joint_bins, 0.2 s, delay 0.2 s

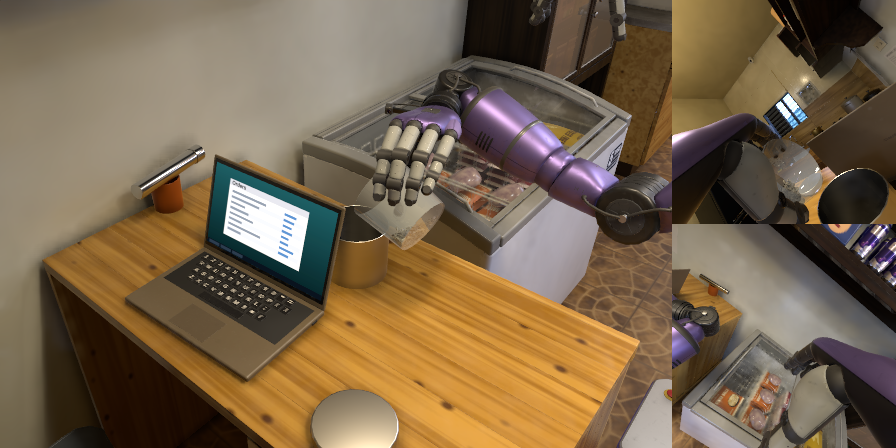R joints 85 9 -55 97 45 -114 64, 767 0 1331, 0 0 -100, 100 0 0, 168, tips 26 -19 216, 37 182 218, 7 183 219, -22 184 213, -49 181 180. L joints 52 1 -7 57 -83 -115 74, 827 629 1115, -23 67 -71, 21 -67 -71, 121, tips 27 -10 218, 36 -157 219, 7 -156 219, -22 -150 213, -48 -154 191. Torso joints 574. Camera 244 1473 1765, 54 -62 -57, -76 -65 0

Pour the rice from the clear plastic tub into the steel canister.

128 128 128 128 128 128 128 255 128 128 128 128 128 128 128 128 128 128 128 128 128 128 128 134 128 124 111 126 131 114 161 128 128 128 128 128 128 128 128 128 128 128 128 128 128 128 128
